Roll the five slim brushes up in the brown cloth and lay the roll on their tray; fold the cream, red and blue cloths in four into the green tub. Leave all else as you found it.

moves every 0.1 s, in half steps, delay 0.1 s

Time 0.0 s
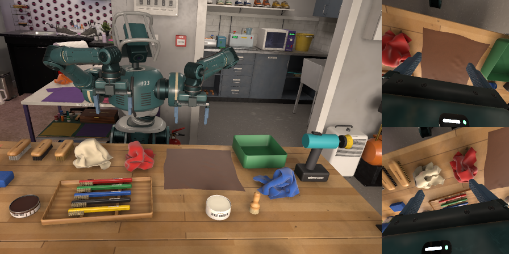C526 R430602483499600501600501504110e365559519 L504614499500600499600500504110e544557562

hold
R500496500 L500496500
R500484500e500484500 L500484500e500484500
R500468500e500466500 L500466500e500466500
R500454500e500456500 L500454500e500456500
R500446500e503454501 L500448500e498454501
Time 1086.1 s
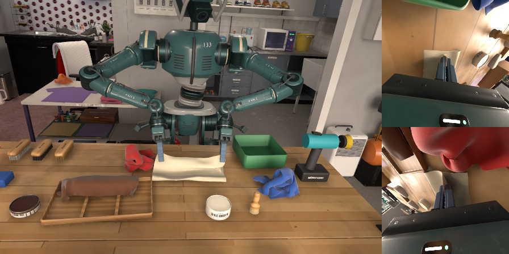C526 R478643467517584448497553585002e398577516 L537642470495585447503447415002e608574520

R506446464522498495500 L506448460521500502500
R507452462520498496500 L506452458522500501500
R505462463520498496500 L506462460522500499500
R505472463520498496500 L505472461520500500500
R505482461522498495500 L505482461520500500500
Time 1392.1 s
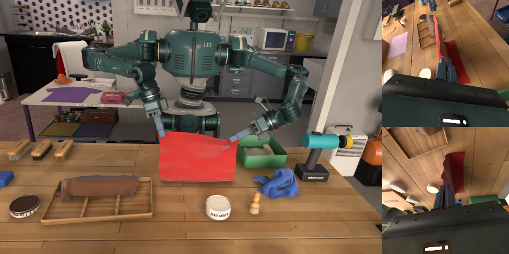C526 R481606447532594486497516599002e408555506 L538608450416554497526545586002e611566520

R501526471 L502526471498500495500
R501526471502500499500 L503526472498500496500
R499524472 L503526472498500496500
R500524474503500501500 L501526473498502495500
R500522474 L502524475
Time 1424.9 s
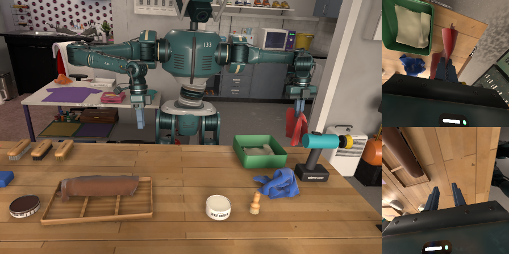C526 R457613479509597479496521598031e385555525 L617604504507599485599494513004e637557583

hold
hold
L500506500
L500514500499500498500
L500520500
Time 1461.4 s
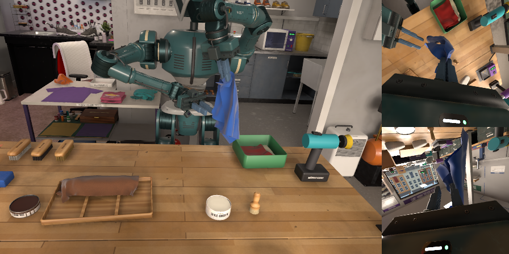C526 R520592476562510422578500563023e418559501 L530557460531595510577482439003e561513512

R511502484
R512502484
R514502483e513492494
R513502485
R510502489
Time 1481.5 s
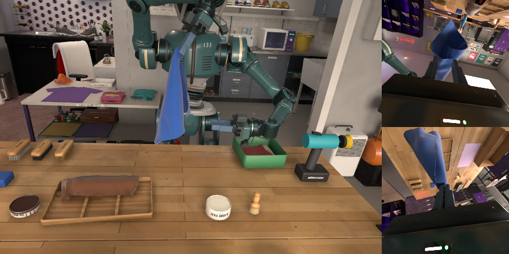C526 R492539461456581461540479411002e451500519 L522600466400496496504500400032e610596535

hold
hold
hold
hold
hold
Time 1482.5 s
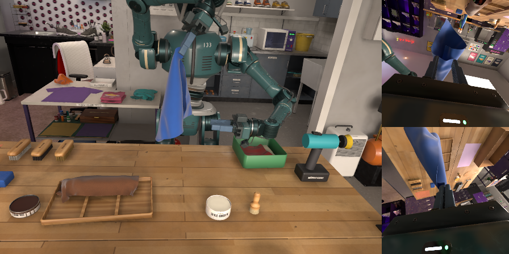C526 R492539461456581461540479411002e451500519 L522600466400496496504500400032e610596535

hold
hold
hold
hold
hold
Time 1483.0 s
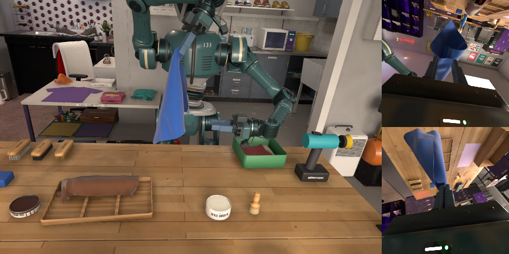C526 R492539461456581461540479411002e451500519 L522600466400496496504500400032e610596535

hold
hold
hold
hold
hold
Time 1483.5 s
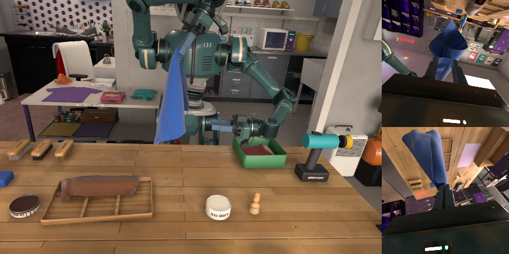C526 R492539461456581461540479411002e451500519 L522600466400496496504500400032e610596535

hold
hold
hold
hold
hold
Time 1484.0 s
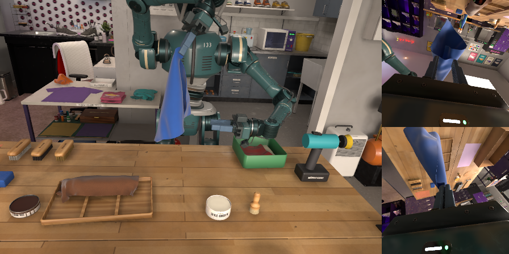C526 R492539461456581461540479411002e451500519 L522600466400496496504500400032e610596535

hold
hold
hold
hold
hold
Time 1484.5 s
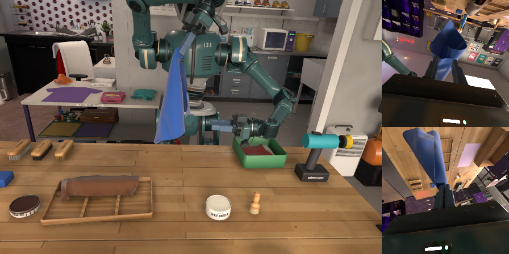C526 R492539461456581461540479411002e451500519 L522600466400496496504500400032e610596535

hold
hold
hold
hold
hold
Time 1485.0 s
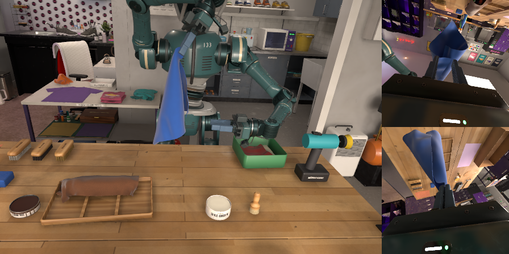C526 R492539461456581461540479411002e451500519 L522600466400496496504500400032e610596535

hold
hold
hold
hold
hold
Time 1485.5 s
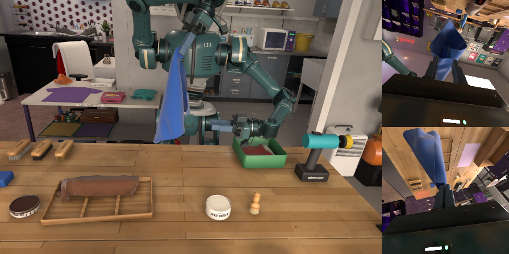C526 R492539461456581461540479411002e451500519 L522600466400496496504500400032e610596535

hold
hold
hold
hold
hold
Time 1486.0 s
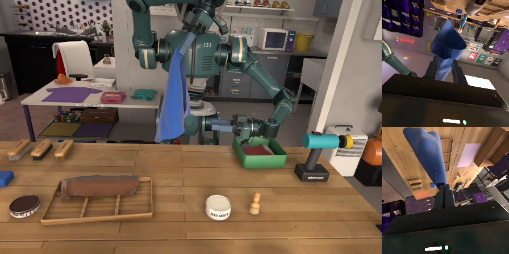C526 R492539461456581461540479411002e451500519 L522600466400496496504500400032e610596535

hold
hold
hold
hold
hold
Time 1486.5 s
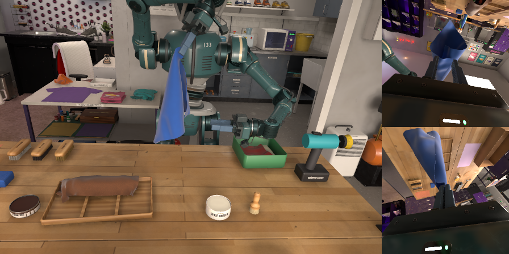C526 R492539461456581461540479411002e451500519 L522600466400496496504500400032e610596535

hold
hold
hold
hold
hold
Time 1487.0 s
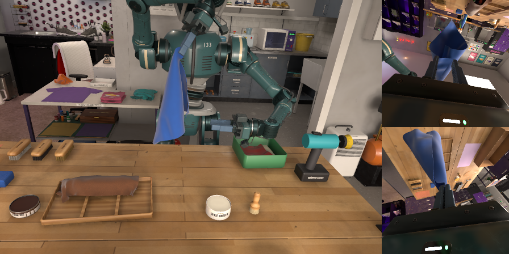C526 R492539461456581461540479411002e451500519 L522600466400496496504500400032e610596535

hold
R498500501505502498500
R498502501509502496500
R497504499513502494500
R496504500516504493500
R496504500518504492500e505504496
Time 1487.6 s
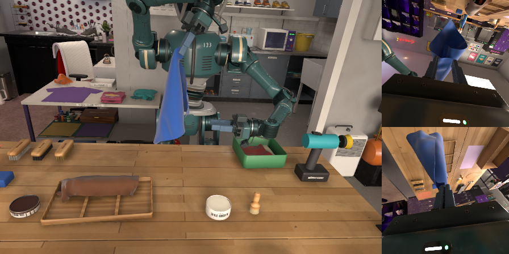C526 R492540461457584467539484409002e451501518 L522600466400496496504500400032e610596535

R497504499518502492500e510498502
R497504499516502493500
R496504502515504494500
R496504500513502494500
R497502499509502496500
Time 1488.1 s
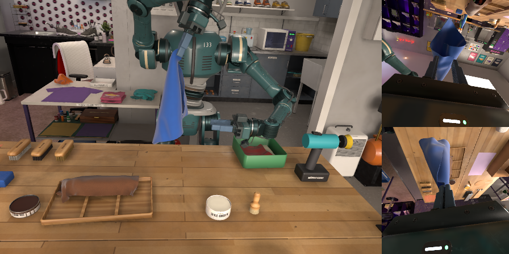C526 R490541461463591482535496406002e452503517 L522600466400496496504500400032e610596535

R500500500505502498500
L500500500
R500500500
hold
hold
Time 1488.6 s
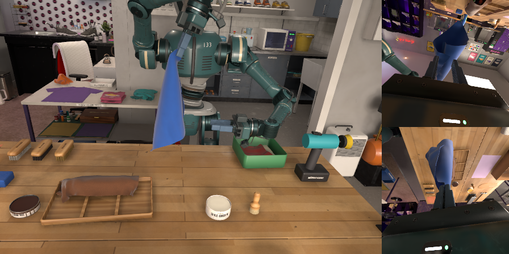C526 R490541461465593487534500406002e453504515 L522600466400496496504500400032e610596535

hold
hold
hold
hold
hold
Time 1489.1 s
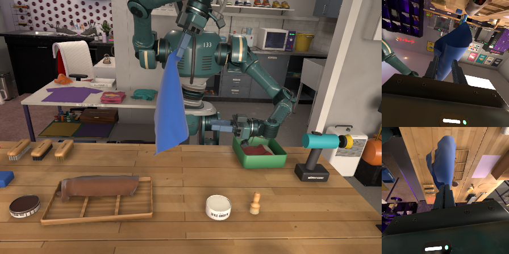C526 R490541461465593487534500406002e453504515 L522600466400496496504500400032e610596535

hold
hold
hold
hold
hold
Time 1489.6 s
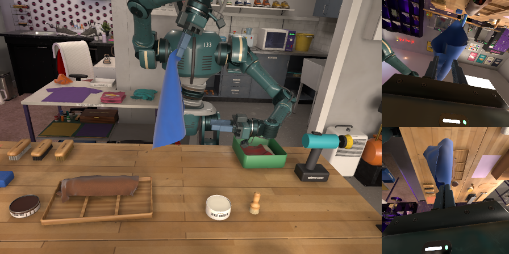C526 R490541461465593487534500406002e453504515 L522600466400496496504500400032e610596535

hold
hold
hold
hold
hold
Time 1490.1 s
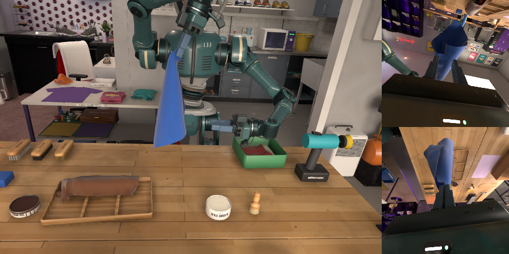C526 R490541461465593487534500406002e453504515 L522600466400496496504500400032e610596535

hold
hold
hold
hold
hold
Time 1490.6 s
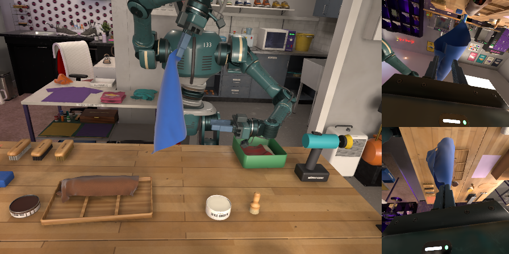C526 R490541461465593487534500406002e453504515 L522600466400496496504500400032e610596535

hold
hold
hold
hold
hold
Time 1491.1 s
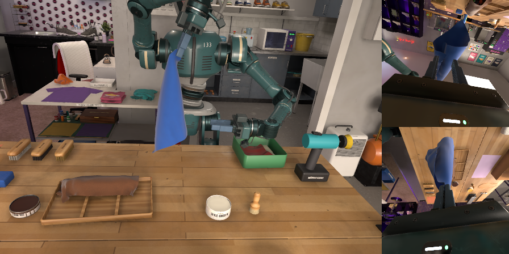C526 R490541461465593487534500406002e453504515 L522600466400496496504500400032e610596535

hold
hold
hold
hold
hold
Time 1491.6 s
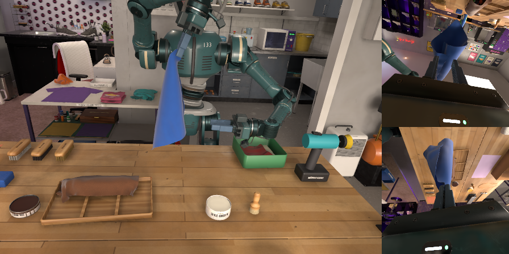C526 R490541461465593487534500406002e453504515 L522600466400496496504500400032e610596535

hold
hold
hold
hold
hold
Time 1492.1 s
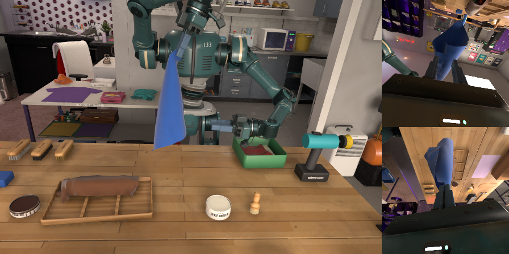C526 R490541461465593487534500406002e453504515 L522600466400496496504500400032e610596535

hold
hold
hold
hold
hold
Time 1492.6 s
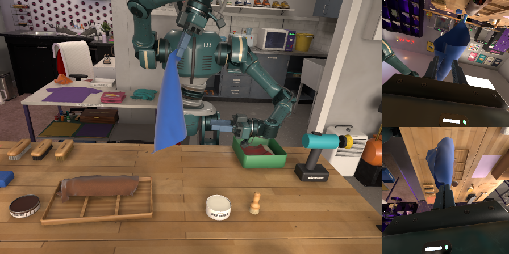C526 R490541461465593487534500406002e453504515 L522600466400496496504500400032e610596535

hold
hold
hold
hold
hold
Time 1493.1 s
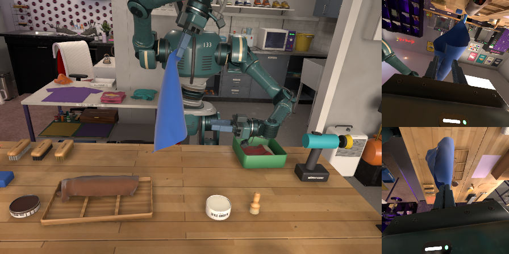C526 R490541461465593487534500406002e453504515 L522600466400496496504500400032e610596535

hold
hold
hold
hold
hold
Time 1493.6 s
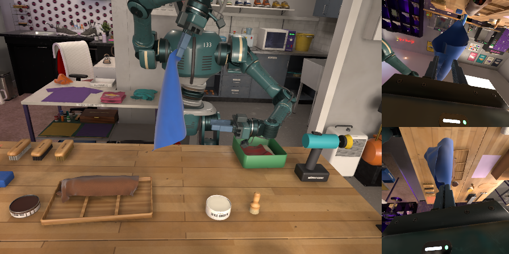C526 R490541461465593487534500406002e453504515 L522600466400496496504500400032e610596535

hold
hold
hold
R499500503500486500500
R497502503500474500500
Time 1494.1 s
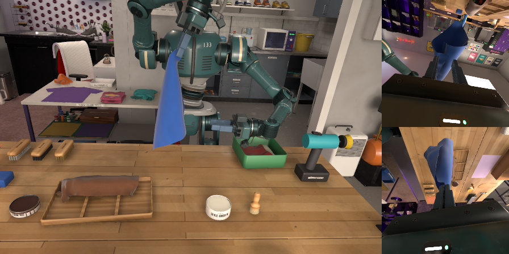C526 R490541461465593487535500406002e453504515 L522600466400496496504500400032e610596535

R496502506500470500500
R498502505500470500500
R497502503501470502500
R497502503501468502500e475492509
R498502505500468500500
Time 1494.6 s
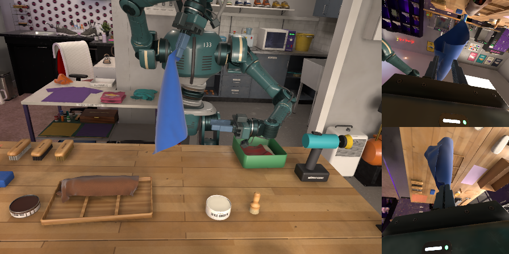C526 R489542462469592478558500419002e445503516 L522600466400496496504500400032e610596535

R498502505502470499500
R498502505502470499500
R497502503500470500500
R497502503500470500500
R498502505500470500500
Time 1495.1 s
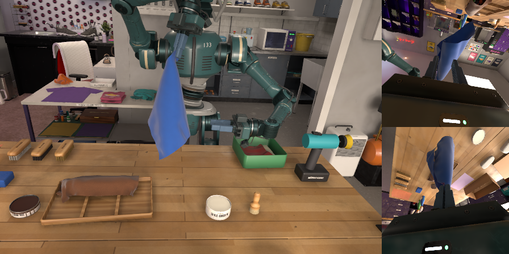C526 R489542463478593470581500441002e437502518 L522600466400496496504500400032e610596535

R498502505500470500500
R497502503500470500500e472500506
R497502503500468500500
R497502503501468502500
R497502503503468503500
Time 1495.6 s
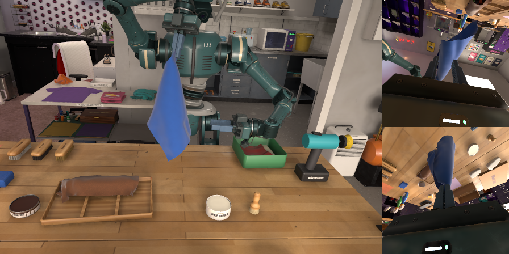C526 R488543465488593464595500468002e429503519 L522600466400496496504500400032e610596535

R499502503503468501500
R499504503501468502500
R497504503501468502500
R497502503501468502500
R497502503501468502500
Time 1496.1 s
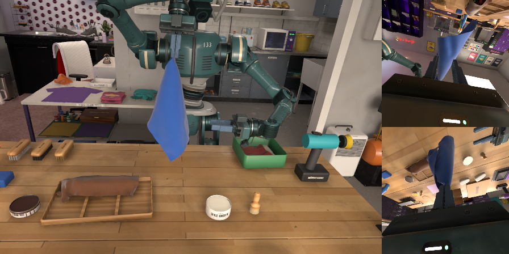C526 R487543465497593463600502498002e423506518 L522600466400496496504500400032e610596535

R497502503502468504500e482508504
R499502503502468504500
R499502503501468502500
R497502503503468501500
R497502503503468501500
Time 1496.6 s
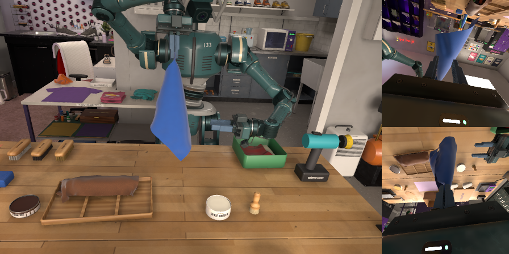C526 R487544466506593465596505529002e418509518 L522600466400496496504500400032e610596535

R497502503502468504500
R498502501501468506500
R500502500500468509500e499502498
R500502500500468511500
R498502501500470511500
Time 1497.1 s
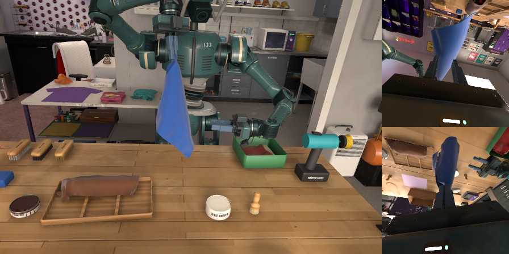C526 R486545467511594468582509556002e415512517 L522600466400496496504500400032e610596535

R498502501500470511500
R497502499500470511500
R500502500500468511500
R500502500500468511500
R500502500500470511500
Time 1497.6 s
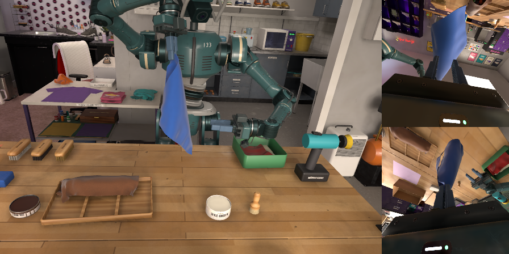C526 R486545467511595472560516578002e416514515 L522600466400496496504500400032e610596535

R498500501500470509500
R500500500500468509500e502500499
R499502498501468508500
R500502500502470510500
R500502500500470511500
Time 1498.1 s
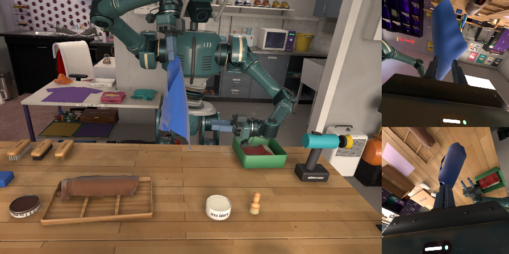C526 R486545467510596476533520592002e417515514 L522600466400496496504500400032e610596535

R499500498499470512500
R498500496499474513500
R500500496500476515500
R500500496497474514500
R500500496497474514500
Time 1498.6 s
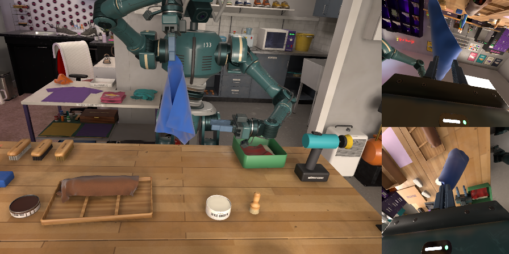C526 R486546466504597477505523597002e420515512 L522600466400496496504500400032e610596535

R500500496499474513500e513492499
R500500496499474513500
R500500496499474513500
R499500494499474513500
R499500494499474513500
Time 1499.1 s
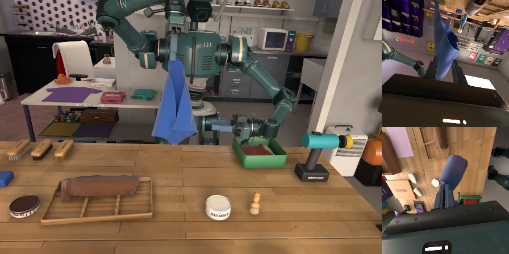C526 R486546465497597476478523595002e423514512 L522600466400496496504500400032e610596535

R500500496499472513500
R500500496501472513500
R500500496500474511500
R500500496499474512500
R502500495495476513500
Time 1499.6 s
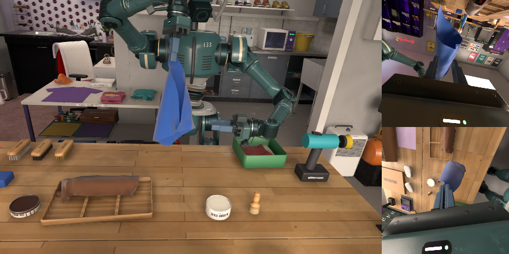C526 R486546463492596475452519586002e426514511 L522600466400496496504500400032e610596535

R501498493489480516500
R501498493485482515500e506486508
R501498493487482515500
R500496491487480515500
R500498491489478516500
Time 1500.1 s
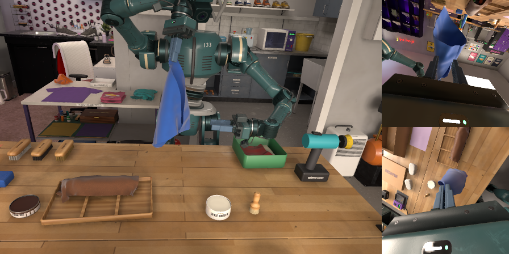C526 R486545461485592463434519573002e427513512 L522600466400496496504500400032e610596535

R500498491489478516500
R503498492489478516500
R501498493489478516500
R501498493491478515500
R500498491493476514500
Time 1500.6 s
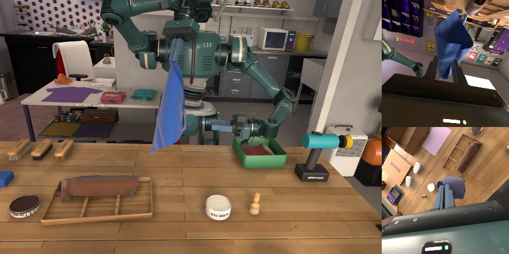C526 R486545459481585450418514555002e427512512 L522600466400496496504500400032e610596535

R500498491493476514500
R500498491493476514500
R501498493495476513500
R500500496497486508500
R500500500499496503500
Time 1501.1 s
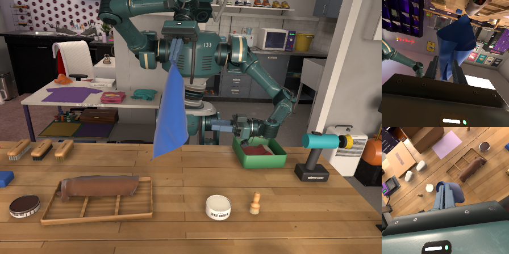C526 R487544457483579441406506535002e425512513 L522600466400496496504500400032e610596535

hold
hold
hold
R501500493490490502500e490496507
R503498488478480505500
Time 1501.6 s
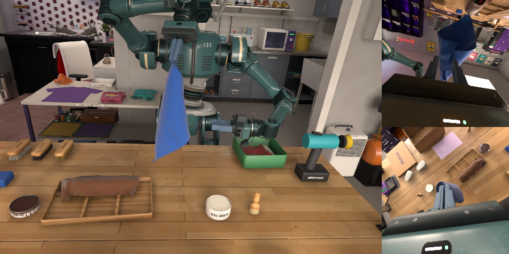C526 R487544457483578440406506534002e425512513 L522600466400496496504500400032e610596535

R501496487475476507500
R501496487474476505500
R503498486474476505500
R503498486475476507500
R503496486476476506500
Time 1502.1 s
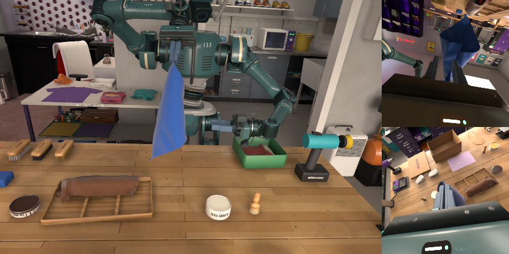C526 R487544453495560421401506510002e418513515 L522600466400496496504500400032e610596535

R503496486476476506500
R501498487474478505500
R501498487474478505500
R502496490477480502500
R503496492479484498500
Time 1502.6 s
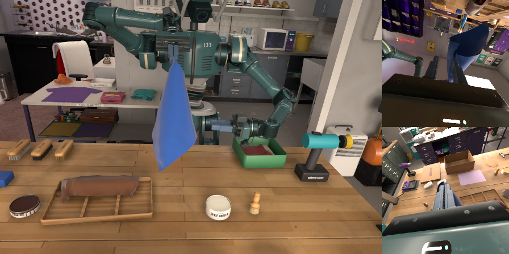C526 R488543449511540409401500488002e409518516 L522600466400496496504500400032e610596535

R503498492481486495500
R500498491482486493500
R500498491482486493500
R500498491481488495500
R500498491481488495500
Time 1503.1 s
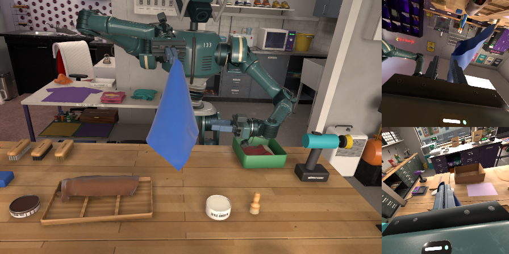C526 R488542447525522406403502474002e402524517 L522600466400496496504500400032e610596535

R503498492481486495500
R501496493481486495500
R500496491481488495500e482524504
R500498496488492497500
hold
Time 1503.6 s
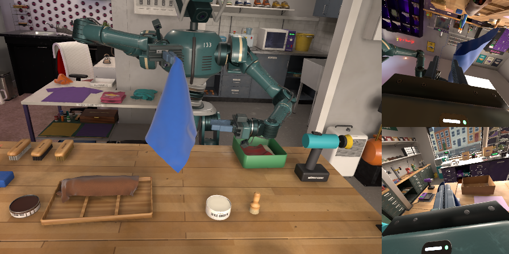C526 R489541445537504407407500463002e397532518 L522600466400496496504500400032e610596535

R500500500
hold
hold
hold
hold
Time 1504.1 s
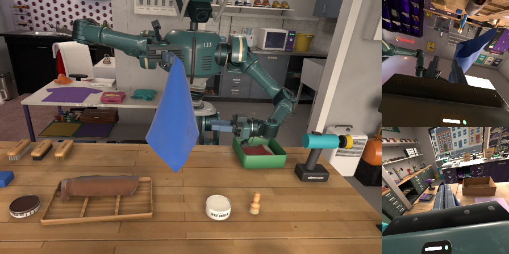C526 R489541445537504407407500463002e396533518 L522600466400496496504500400032e610596535

hold
hold
hold
hold
hold
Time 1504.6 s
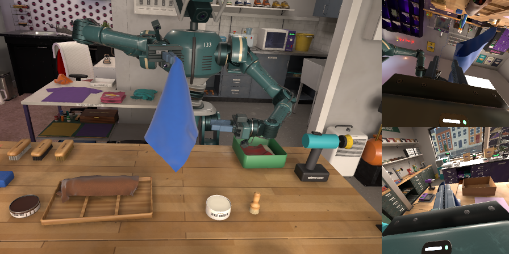C526 R489541445537504407407500463002e396533518 L522600466400496496504500400032e610596535

hold
hold
hold
hold
hold
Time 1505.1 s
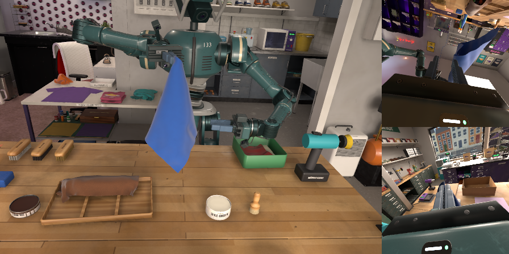C526 R489541445537504407407500463002e396533518 L522600466400496496504500400032e610596535

hold
hold
hold
hold
hold
